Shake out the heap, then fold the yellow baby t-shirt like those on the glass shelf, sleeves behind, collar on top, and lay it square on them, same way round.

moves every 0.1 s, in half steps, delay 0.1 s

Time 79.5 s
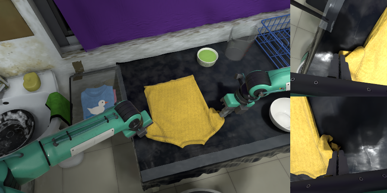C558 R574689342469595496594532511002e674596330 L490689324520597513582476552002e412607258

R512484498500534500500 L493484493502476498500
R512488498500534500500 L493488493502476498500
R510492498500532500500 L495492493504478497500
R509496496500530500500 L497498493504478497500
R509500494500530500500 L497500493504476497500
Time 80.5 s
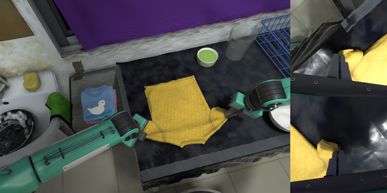C558 R579687341470594516584533457002e680598327 L487687321516595527550469581002e408609250

R507508493500528502500 L499506492504480499500
R507506493500524502500 L500506492504484497500
R505504495500518500500 L499506494502486498500
R504502497502510500500
hold
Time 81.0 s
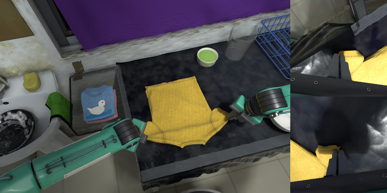C558 R581689340473594521573534441002e680601327 L487689320513594532536466587002e408611249

R502498498500502500500
L502498498
R500498498
hold
hold
R502498500500500500510 L500498498500498500507
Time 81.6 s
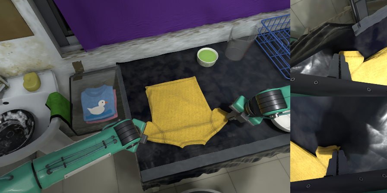C558 R581690340474594522572534439002e680601327 L487689319513594531536466587002e408611249

R502498498500500500507
hold
hold
R500498498500500500509 L500498498500500502509
R502498498
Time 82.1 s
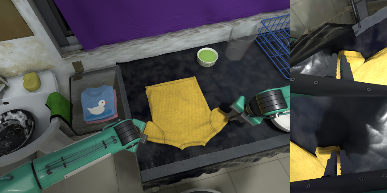C558 R581690340474594522572534439010e680601327 L487689319513594531535466587017e408611249

R502496498500500500509e496494501 L502496498502500500509
Re496492501 L502494498e502492500
R502494498 L499492496500500500500e500490502
R502484502500498500500 L502484498498502500500
R503478504500494500500 L503480495498504502500
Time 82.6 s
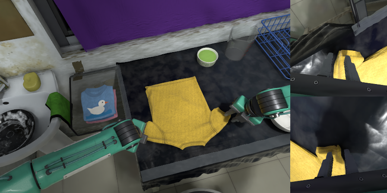C558 R581689340474594522572534440027e680600326 L487688319513594532535466587026e408610249

R503466506500490498500 L506468497499508504500
R503460507500488498504 L509460496497510505504
R500462510500488498500 L511458496495510505500
R498472513498486498500e498478498 L516464497495512505500
R495486515498484498500e493482503 L520472498497514507500
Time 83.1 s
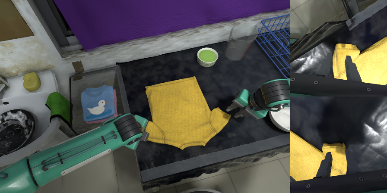C558 R581680342473594519578533447031e682594324 L489679318511595528543470585030e409605252

R492494522500484500500e489490506 L527478501498514509500
R487498527500482500500 L537480503498514511500
R482500536500478498500 L548480505498516511500
R478500545500476498500 L558482507500518510500e542476569
R473500550500474498500 L565484510500518512500
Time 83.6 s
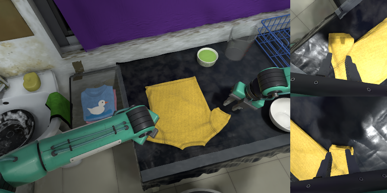C558 R578679350472595513587531461031e677592328 L498674319507597525557476578030e416600265

R470500555500472498500 L571486511500520512500
R468500557500472498500 L578486512500520512500
R467498561502472500500 L580486513501520514500
R465500562502470500500 L580488513501520514500
R465500564500470500500 L580490513500520512500
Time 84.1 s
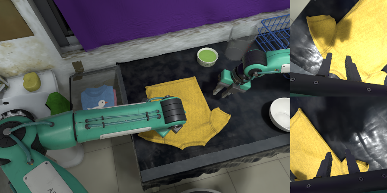C558 R569679366471596505594530484031e666594334 L518671323499597524573484566030e434596287

R465500562500472498500 L578490514500520510500e581482560
R467498559502474498500e442514525 L572492515500518510500
R468498555502474500500 L566496514498516511500
R469496553502476500500 L563498510498516509500
R474500546500480500500 L563502510497516507500
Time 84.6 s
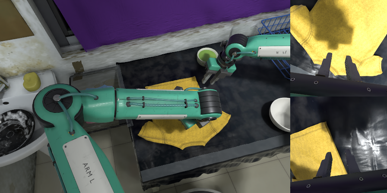C558 R561679381472596498596529507031e655598340 L536669327493597524583492555030e451592299

R477500539500484500500 L561504513498514509500
R481500530502486500500 L563508512498514509503
R486498521502490500500 L565510512498516509500
R492496514 L563510512498516509500
R497498505500498498500 L564512514500514508500
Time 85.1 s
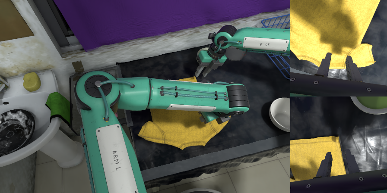C558 R556680391473596494594528521031e644602343 L555672331488597522591502541033e475594309

R498498498 L563514512500514508500e572506517
L560516513497514507500
L557514511497514507500
L555514510497512507500
L551512511499512506500
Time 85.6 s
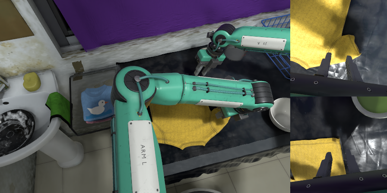C558 R555680392473596493594527522031e643602343 L570675335484597521595509530033e491596312

L547512509499512506500
L542510508499510506500
L536508507499508504500
L527506505500506502500
L515504501
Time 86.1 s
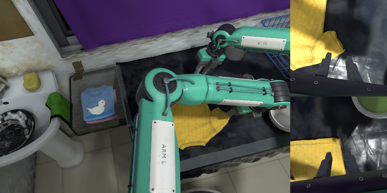C558 R555680392473596493594527522031e643602343 L583679338480596521597516520033e507601313

L504500499500502500500
hold
hold
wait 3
L497498496
hold
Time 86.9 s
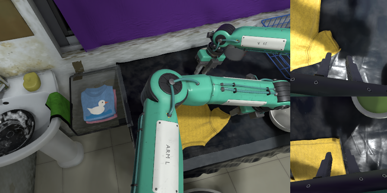C558 R555680392473596493594527522031e643602343 L585680339480596521597516519033e508601313

L498498498
hold
hold
R496506499 L496506501
R494516499 L494516501
R492526500 L493526503e500510500
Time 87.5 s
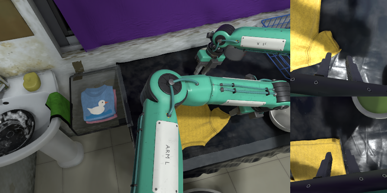C558 R555681392473596493594528522031e643603343 L584681339480596521597516519033e507601313

R490530500 L493530505
R489532498 L493532505
R489530498 L491532506
R491528498 L493526505
R492520500 L494520503
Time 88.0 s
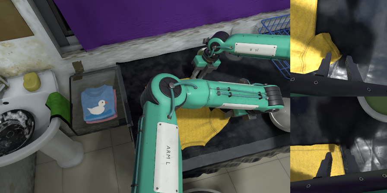C558 R552690392473596493594527522031e639608344 L582690341480596521597516519033e507606313

R495510497
L498502498
R497504496
hold
R497504496500500502492 L498500500500500500492
R495504497 L496500499
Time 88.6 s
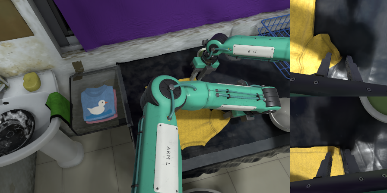C558 R552691392474596494594527522031e638609344 L582691341480596521597516519033e507607313

R493504495500500500493e488500502 L493500497500500500490
R491504496 L493500497502500500492
R491504496500500500492 L493500497502500500494
R491504496 L493500497
R493502495500500502495 L493500497500500500495
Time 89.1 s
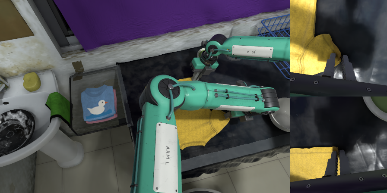C558 R551692392474596494594527521006e637608344 L581692341480596522597516519009e506607313

R491504496 L493500497
R491504496 L493500497
hold
hold
L498500498500500500490
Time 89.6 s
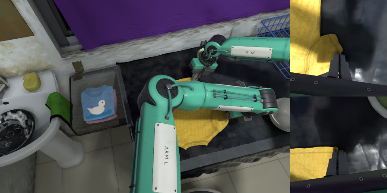C558 R550692392473596495594527521002e637609344 L580692341480596522597516519003e505607313

hold
hold
R495500497499498496500 L495490497499500496500
R493496495500498492500 L493478497499500494500
R493488495502500489500 L489466496498500490500
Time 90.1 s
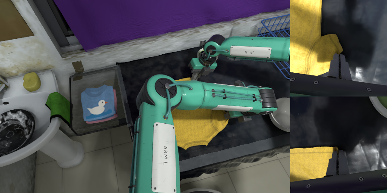C558 R549692392476597494594525522002e635608345 L579690341482596521597514519002e503606313

R495482497504500487500 L489460494500502488500
R498480498504500487500 L487460494500502488500
R495482497504500487500 L485462495500500488500
R493484497504500487500 L481464496500500488500
R491486498504500487500 L477468494500502490500
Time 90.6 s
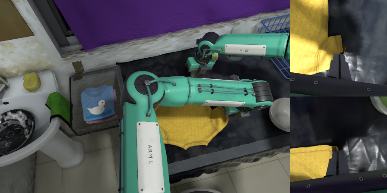C558 R548688391486599497596515522002e631604345 L576681340492597521598504518002e494602313

R491486496504500487500 L474470493498502490500
R489486494504500487500 L472472491498500490500e449484491
R489486496502500487500 L468476490500500490500e447488490
R489488494502500489500 L466478490500502490500
R489490494504500489500 L461480489498502490500
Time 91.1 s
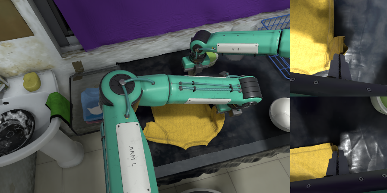C558 R546685391498600499597503522002e622599345 L567673338502598521599495516002e478598310

R487490494504500487500 L461482489498500490500
R485490497504500487500 L459484489500500490500
R485490495504500487500 L457486488500500488500
R487492494504500487500 L455488488498502488500
R485494495502500487500 L455492488498502490500
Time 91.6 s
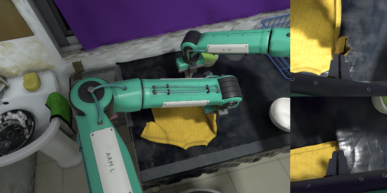C558 R542683390508600502597492522002e615597345 L558670336511597520598486516002e465598306

R485496495502500487500 L457498488500500490500
R487498494504500489500 L457500488500500488500
R487498494504500489500 L457502488498500490500e441512468
R487498494504500487500 L457504490498500490500e443510466
R487500494504500487500 L459508489500502490500e447514465
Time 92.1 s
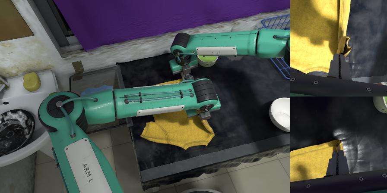C558 R538682389518598505596481522002e605597344 L546670333520596519596477516002e448601298

R487500494502500487500 L461510489500502490500
R489498496502500487500 L464510491498500490500
R491502496504498489500 L466514490498500490500
R491504496504498489500 L470516491500500490500
R491504496504500489500 L472520491500500490500
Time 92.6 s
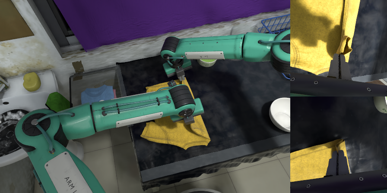C558 R535683388530595507593469522002e594598341 L535674331530594518593467515002e433606287

R491506496502500489500 L474524493498500490500
R495508497502500489500 L478526492498500490500
R497510496504500487500 L482528493500500488500
R497510496504500487500 L485530495500500488500
R496510499504500487500 L487534496500500488500
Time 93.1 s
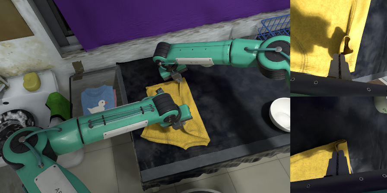C558 R533686388540591509589459521002e585602338 L529681329540590517589458515002e426614279

R498510498504500487500 L491536496500500488500
R500510498504500487500e469534490 L493532495500500490500
R499508496502500489500e478536490 L493524497500500492500e496516491
L498514498e497506494
L500502498500500498500e500502498
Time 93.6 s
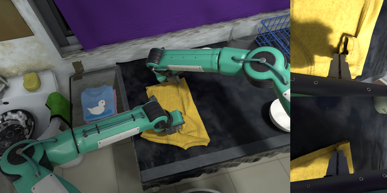C558 R532689387549587511584450520002e580607336 L526689329547587517586451515002e423619274

L502498498e502500502
Le502504502
hold
hold
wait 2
R504498497 L506498499
